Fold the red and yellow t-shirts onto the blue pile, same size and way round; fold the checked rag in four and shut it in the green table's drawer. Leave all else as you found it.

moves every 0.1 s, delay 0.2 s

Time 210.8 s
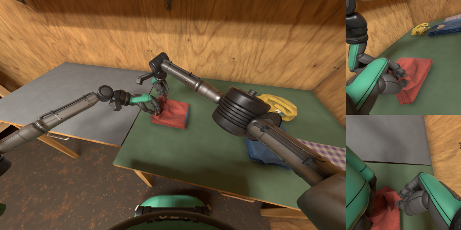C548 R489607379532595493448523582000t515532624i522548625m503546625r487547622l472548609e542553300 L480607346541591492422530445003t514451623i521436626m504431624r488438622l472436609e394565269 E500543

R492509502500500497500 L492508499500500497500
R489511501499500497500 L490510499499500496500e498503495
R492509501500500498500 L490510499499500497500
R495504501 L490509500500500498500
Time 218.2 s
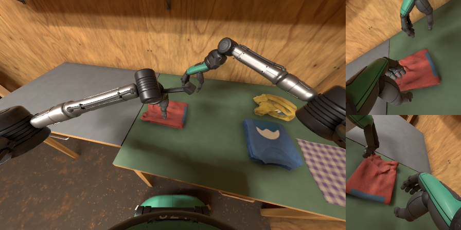C548 R526590371497600494410500543048t515515624i521579625m504579625r488579622l472581609e591549295 L495590336507600501506500400049t515485624i521421625m504421626r488420622l472419609e411559289 E500543

R494505501499493500500 L510504499500484499500
R494504500499493500500 L511504499501484499500
R494505499499494501500 L511506501501484499500e523504507
R494506499499494500500 L512506502501484499500
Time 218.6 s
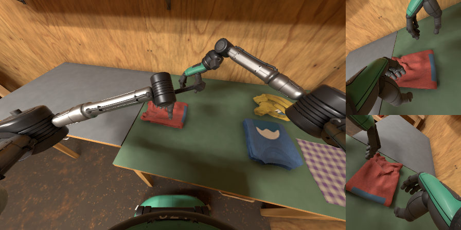C548 R524592372497600492406500533049t515515624i521579625m504579625r488579622l472581609e587550297 L499592335508600503528500404049t515485624i521421625m504421626r488420622l472419609e420562292 E500543

R494507498498494500500 L512507502501484499500
R493508498498493500500 L512508502501484499500
R494509498499493501500 L512509503501483499500e525504504
R494509498499494500500 L511510503501483499500e522494508
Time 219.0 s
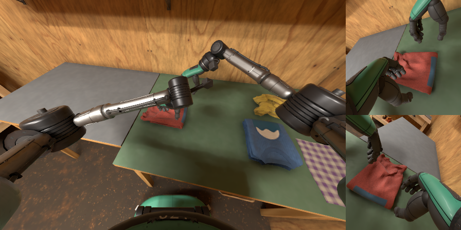C548 R522595371498599489403500524049t515515624i521579625m504579625r488579622l472581609e582550298 L504594336509599506550501413049t515485624i521421625m504421626r488420622l472419609e429564295 E500543

R495511499499494500500 L510511502501484499500e518486510
R495512499499494500500 L508512502501484499500e517484509
R496513499499493500500 L506513502501484499500e516486507
R498514499499494500500 L504515501500485499500e515490505
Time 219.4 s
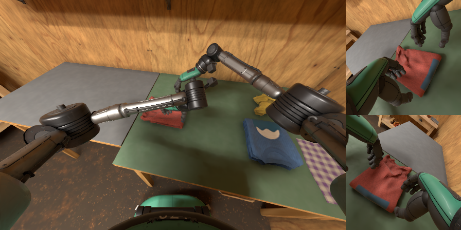C549 R519599371498599487401500515049t515515624i521579625m504579625r488579622l472581609e576551300 L508598337509599510569501428049t515485624i521421625m504421626r488420622l472419609e439562297 E500543

R498517500499495500500 L503518500500489499500e511494503
R499520500 L501520500500493499500e506496501
R500520500500499500500 L500520500e503500500
R500518500 L500517500
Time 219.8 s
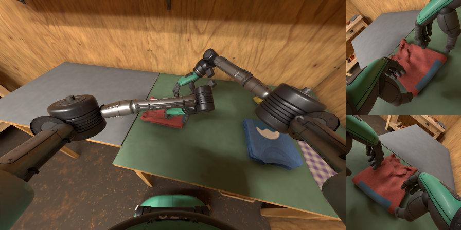C549 R518605370499599485400500507049t515515624i521579625m504579625r488579622l472581609e570552301 L510605338508599512582500443049t515485624i521421625m504421626r488420622l472419609e445558299 E500543

R500511500 L500511499
R500504500
hold
hold
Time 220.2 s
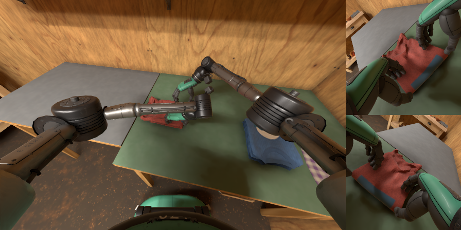C549 R518612370499599485400500506049t515515624i521579625m504579625r488579622l472581609e566554301 L510612338508599512584500445049t515485624i521421625m504421626r488420622l472419609e445559299 E500543

hold
R501504498 L502505501
R502510497 L504510502
R502514497 L504514501
R501513499 L502513500
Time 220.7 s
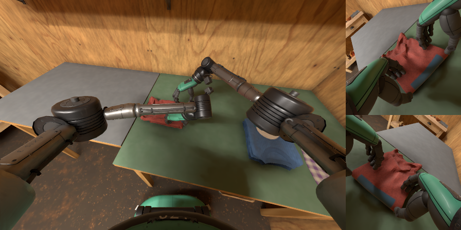C548 R518613370499599485400500506049t515515624i521579625m504579625r488579622l472581609e566554301 L510613339508599512584500445049t515485624i521421625m504421626r488420622l472419609e446559299 E500543

R499508499 L500508500
hold
L500502499r500501500
Rm499501501 Lm501501500
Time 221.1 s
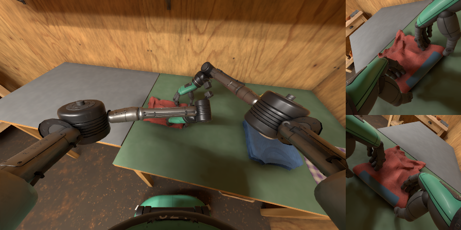C548 R519618369499599485400500506048t515515624i521579625m504578625r488579622l472581609e566556300 L511617339508599513584500445049t515485624i521421625m504421625r488420622l472419609e447561298 E500543

hold
R500501500 L500503500
R500503501
R500504501 L500505500
R500505500m500501500 L500506500m500500501r499500499
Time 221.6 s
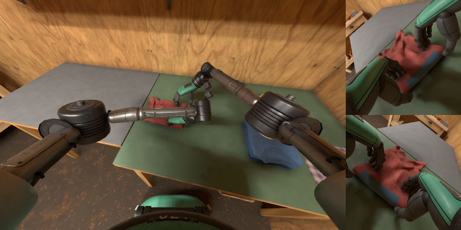C548 R519618369499599485400500506048t515515624i521579625m504578625r488579622l472581609e566557300 L511618339508599513584501445049t515485624i521421625m504421625r488421622l472419609e447561298 E500543

R500506500 L500507500
R500507500m500502501 L501508500
R500507500i500501500 L501509500
R501508501m501503501 Li499499501m499500502
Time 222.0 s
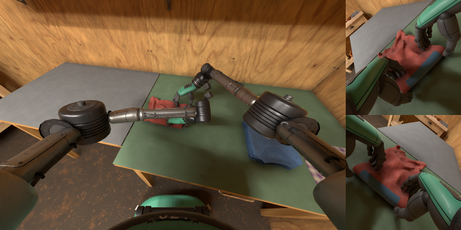C548 R519619370499599486400499506048t515515624i521578625m504578625r488579622l472581609e565557301 L511618339507599513584501445049t515485624i521422625m504421624r487421621l472419609e447562299 E500543

L500509500r500500501
Ri500502500
R501507500m500504502
Lr501500500
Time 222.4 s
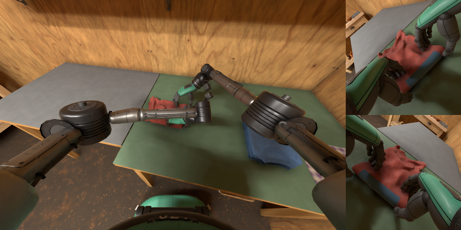C548 R519619370498599486400499506048t515515624i521578625m504577624r488579622l472581609e564557301 L511618340507599514584502445049t515485624i521422626m504421624r487421621l472419609e448562299 E500543

Rm499505502
Rm499505503 Lm500500503
L500511500i500498500
Ri499502501 L501513500r500499501
Li500498499m499499502
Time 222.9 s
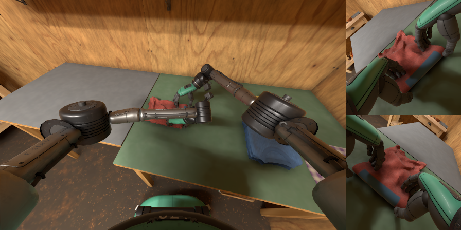C548 R519619370498599486400499506048t515515624i521578625m504578625r488579622l472581609e564557301 L511618340507599514584502445048t515485624i521422626m504422625r488421621l472419609e448562299 E500543

Rm500506502
hold
Ri500502500 Lm499499503r500499500
Rm500506502 L500512500
hold
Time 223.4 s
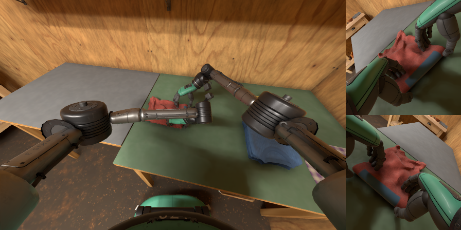C548 R519619370498599486400499506048t515515624i521579626m504578625r488579622l472581609e564557301 L511618340506599514584503446049t515485624i521421625m504421625r488421622l472419609e448562299 E500543

Li500499501
Rm500507502 Lr500499500
Rt500501501i501500500m500503502r500499500l500498500 Lt500499500i500500501r500501500l500501500
Rt500505501i500495500m500496501r500495500l500494500 Lt500495500i500505500m500499501r500505500l500505500
Rt500505500m500495500 Li500506500
Rt500505500i500495500m500495500r500495500l500494500 Lt500495500i500506500m500499501r500505500l500505500
Rt500505500i500494500m500495500r500494500l500494500 Lt500496500i500506500r500505500l500505500
Ri500494500l500494500 Lt500496500i500506499r500505500l500505500
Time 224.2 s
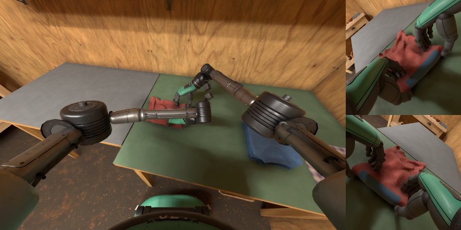C548 R518619370498599486400498506041t515519625i521575626m504574625r488575622l472575609e564557301 L511618340506599514584503446043t515481624i521424626m504423624r488423622l472423609e448562299 E500543

Rt500505500i500494500m500496501r500494500l500495500 Lt500496500i500507499r500505500l500505500
Rt499506500i500494500m500496501r500494500l500495500 Lt500496500i500502500r500505500l500505500
Rt499506500i500493500r500494500l500495500 Lt500496500i500501500r500505500l500505500
Rt499506499i500493499m500499500r500494500l501495500 Lt500496500r500506500l500505500
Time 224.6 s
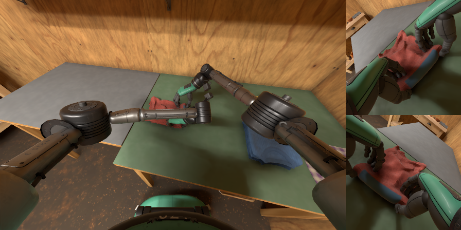C548 R518619370498599486400499506033t516523625i521571626m504571625r488568622l472568609e564557301 L511618340506599515584503446037t515477624i521426626m504424624r488427622l472429609e448562299 E500543

Rt500507499i500492499m500501500r500494500l501495500 Lt500496500r500506500l500505500
Ri500492499r500494500l500495500 Lt500496500i500501500r500506500l500506500
Ri500498500r500494500l500495500 Lt500496500r500501499l500506500
Rt499505500m500501501r500494500l500495500 Lt500496500l500506500
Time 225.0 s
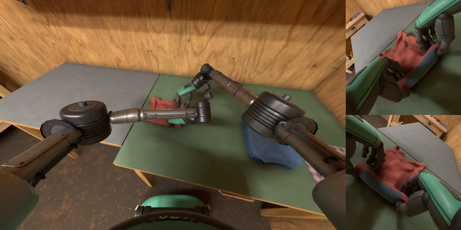C548 R518619370498599486400499506024t516529625i521566626m504570625r488560622l473562609e564557301 L511618340506599514584503446034t515473624i521425626m504423624r487430622l472436609e448562299 E500543

Rr500494499l500495500 Lt500496500l500506500
Rt499505500r500494499l500495500 Lt499496500l500506500
Rt499507499r500494500l500495500 Lt499496500i500501500r500500501l500506500
Rt500507499l500495500 Lt499496500l500506500
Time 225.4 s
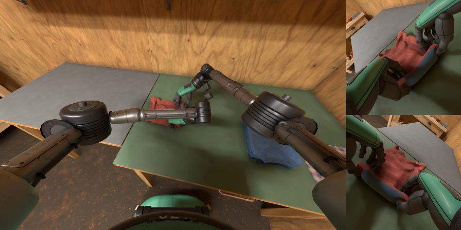C548 R518619370498599486400499506022t515532625i521567626m504571625r488553622l472556609e564557301 L511618340506599514584503446030t516468625i521424626m504423624r487429621l472444609e448562299 E500543

Rt500507499r500497500l500496500 Lt500496500
Rt499506499 Lt500495500
Rt499506499 Lt500495500r500501499
Rr500499500 Lt500495500
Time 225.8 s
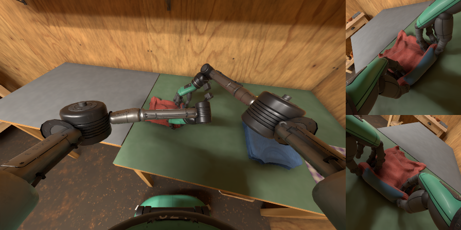C548 R518619370498599486400499506018t516536625i521567626m504571625r488548622l472550609e564557301 L511618340506599514584503446026t515464625i521424626m504422624r487429622l472450610e448562299 E500543

Rt500510497i499492498m500498500r500515500l500514500 Lt499494500
Rt501521491i499485496m500495499r500515500l500515500 Lt499493500r500500501
Rt503531485i499480493m500492498l501512500 Li500501500
Rr500504500 Lt500494499l499497500
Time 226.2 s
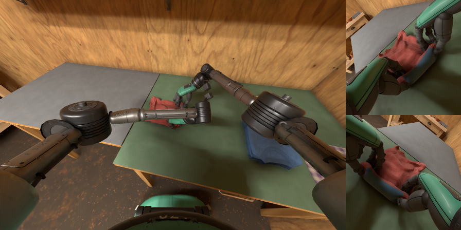C548 R518619370498599486400499506014t516539624i521566626m504571625r487555622l472556609e564557301 L511618340506599515584503446021t515459625i521424626m504422624r487429621l472451609e448562299 E500543

Rt502525487 Lt501484494i499510499m500504501r500503499l500480500
Lt503474488i499516497m500507500r500504499l501478500
Lt503471484i499520495m500509499r500505499
Lt502476487i499519496l501494499
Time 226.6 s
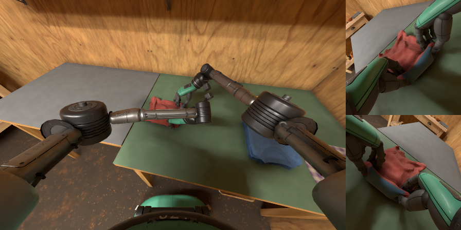C548 R518619370498599486400499506007t517545622i521565626m504569624r487562622l473564609e564557301 L511618340506599515584503446010t516450624i521425625m504423624r487429622l471439610e448562299 E500543

hold
Lm500507500r500503499
hold
R503507501
R503504501 L501508499
R502500501 L501504499
R501495501 L500499499
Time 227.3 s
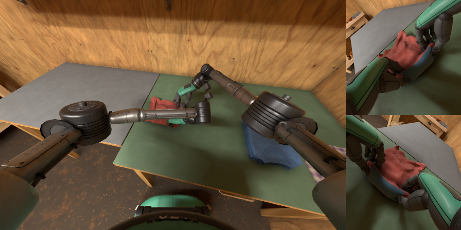C548 R518619370498599486400499506007t517545622i521565626m504569624r487562622l473564609e564557301 L511619340506599515584503446005t516446622i521426625m504425623r487432621l473429609e448562299 E500543

R499489501 L499493499l500501500
R498485500 L497487500t503476487m500507499e495492503
R497482500 L496483500
R496482500 L495482500i500519496
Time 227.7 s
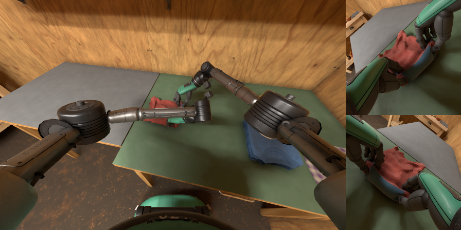C549 R518617369499599485400500506006t517545622i521565626m504568624r487562622l473564609e566556300 L511617339507599513584501445005t516446622i521427625m504426624r487432621l473429609e447561298 E500543

R495483501 L495483500r501502500
R494484501 L494483501l500501500e494486504
R493483502 L493484501t503475486i499519495m500507499e493479506
R493484502 L493485501r500502500e493477506
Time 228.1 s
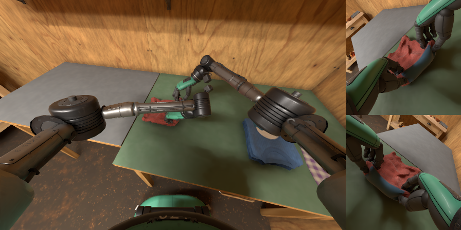C548 R517609370499599485400500506006t516545622i521565626m504568624r487562622l473564609e567554301 L509610339508599513584500445004t516447623i521427626m504427624r487433621l473429609e444558299 E500543

R494486501 L493487500e494480505
R495489501 L494488500r500503500e495483503
R496492501 L496492500e497488502
R498496500 L498496500e499493501
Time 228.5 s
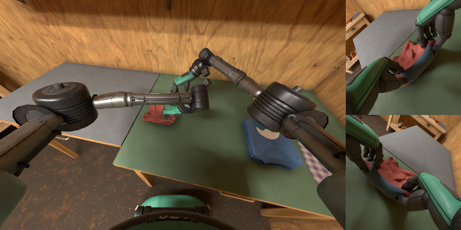C548 R514603371499599485400500506006t516545622i521565626m504568624r487562622l473564609e566551302 L506604340508599513584500445004t516447623i521427626m504427625r488434621l473430609e441550302 E500543

Lr500499500
hold
hold
Lr500503499
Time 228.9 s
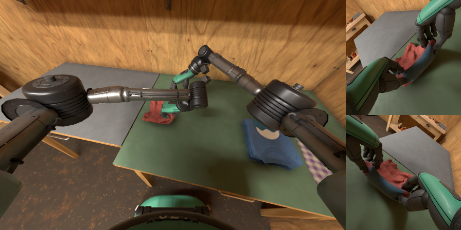C548 R513601371499599485400500506006t516545622i521565626m504568624r487562622l473564609e565550302 L505602340508599513584500445004t516447623i521427626m504428625r488434622l473430609e440546302 E500543

Lr500504499
hold
Lr500501500
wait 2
Lr500500499
L500500499
R498498500 L498498500r500501500
R493494501 L494494500r500503500e495493501
R488488502 L490488502e490486501
R484483503 L486483502r500501500e488478501
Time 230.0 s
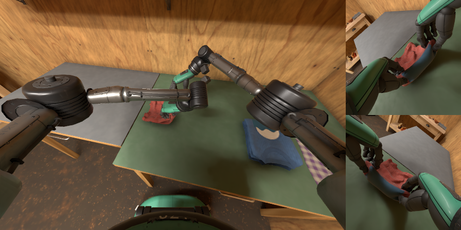C548 R513601371499599485400500506006t516545622i521565626m504568624r487562622l473564609e565550302 L505601340508599512584500445004t516447623i521427626m504428625r487433621l473430609e440546302 E500543

R482479503 L484479502r500499500e486472500
R482477503 L483476502e486467499
R484475503 L484474502r500501500e488466498
R487474502 L486473502r501503499e488466496
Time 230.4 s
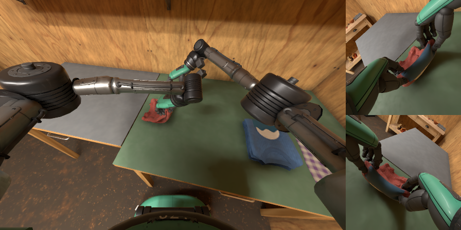C548 R507595372499599485400500506006t516545622i521565626m504568624r487562622l473564609e559546303 L500595340508599513584500445004t516447623i521427626m504428625r487434622l473430609e435538302 E500543

R491473501 L488473501e491469495
R495472500500501500500 L491471500r500501499e493470494
R498471498500503500500 L493471498500502500500r500501500e492472493
R501468496500504500500e521492502 L495468497500504501500r500502500e492476492
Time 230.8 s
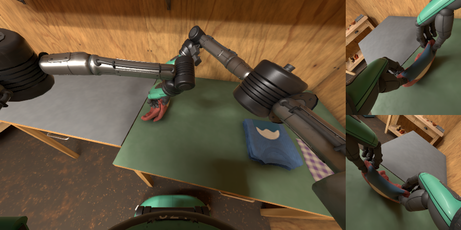C548 R501584373499599485400500506006t516545622i521565626m504568624r487562622l473564609e552539304 L494584341508599513584500445004t516447623i521427626m504428625r488434621l473430609e430524301 E500543

R502467495500505500500e523491501 L495467497499505501500e492473490
R502466493500506500500e522490500 L496466496499506500500r500501500e491473489
R503471491500506500500e522493500 L496470494500506500500r500499500e490481489
R504475490500506500500 L497475493500506500500e490488492
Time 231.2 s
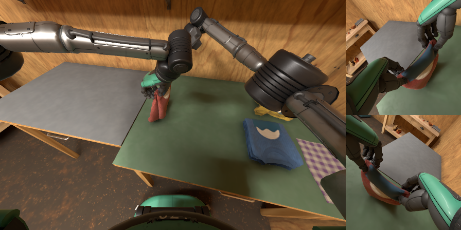C549 R501571372498599485401500511006t516545622i521565626m504568624r487562622l473564609e559535304 L491571340508599512581500441004t516447623i521427626m504428625r488435621l473430609e427513297 E500543

R506480490499507500500t503523488 L499481493500507500500
R510483489499509500500 L501484493500509500500r500502499
R514487485500511500500 L504486491500511500500
R519489481500512500500 L507487489500512500500r500503499
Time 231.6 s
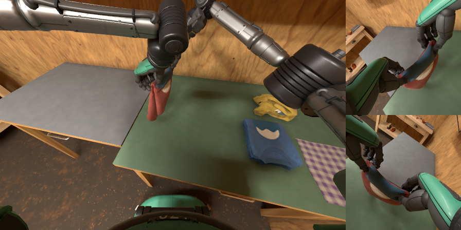C548 R502561368497599486402500520006t516545622i521565626m504568624r487563622l473564609e568533304 L490561338510599512575500434004t516447623i521427626m504428625r487433622l473430609e423507294 E500543

R523489479500512501500 L510489487500513500500
R526490479499512501500 L512491487499512500500
R526493478499512500500 L512493487499512500500r500501500
R525496478499512500500 L512495487500512500500
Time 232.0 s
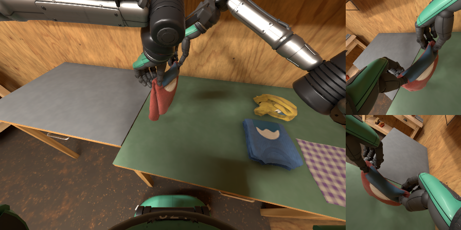C548 R509556361495599487407500536006t515546622i521565626m504568624r487563622l473564609e584534299 L493556334511599510563501422004t517447623i521427626m504428625r487435621l473430609e420505292 E500543

R524498478499511500500 L511497487500512499500
R522498478499510500500 L511499487500511499500r501500500
R521499478499510500500 L511500486500510500500e499498499
R521500477499510499500 L512500486500510500500e502496499
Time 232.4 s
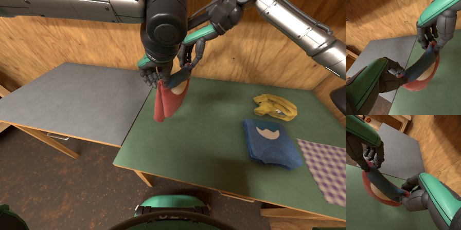C548 R520554352492599488414499552006t514546622i521565626m504568624r487563622l473564609e600536291 L498554328513599508549500413004t518447623i521427626m504428625r487435621l473430609e419504291 E500543

R522500477500510499500 L513499486500510500500
R521499477500510500500 L514499486500511500500
R520500477499510500500 L513500486500511500500
R519500477499510500500 L512500487499510500500
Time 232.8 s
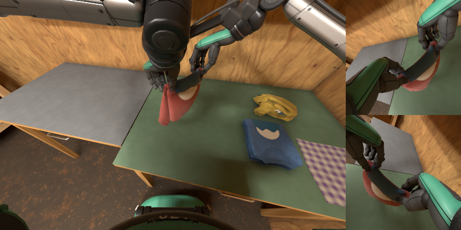C548 R528554343491599489423500564006t514546622i521565626m504568624r487563622l473564609e611536282 L503554323514599506536501407004t518447623i521427626m504428625r488435621l473430609e420504291 E500543

R518500478499511500500 L511500489499510499500
R518500478500511500500 L511500490500511499500l500501500
R517499479500511500500 L511499492500512500500e499507503
R516499479499512500500e514493473 L511499493500512500500
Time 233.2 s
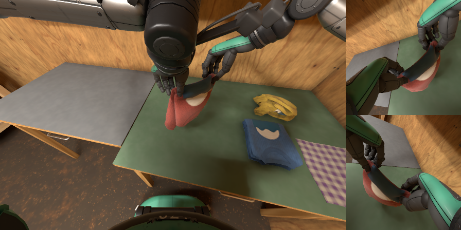C548 R536554334489599490434500575006t514546622i521565626m504568624r487563622l473564609e620535271 L508554317514599503521500402003t518446623i521428626m504428625r488435621l473430609e421504292 E500543

R514500481499512499500 L510500494500512500500r500501500
R513499483500511499500 L508499494500511499500
R511500485500509500500 L506499495500509499500
R508500488499507500500 L505499497500507500500r500499500
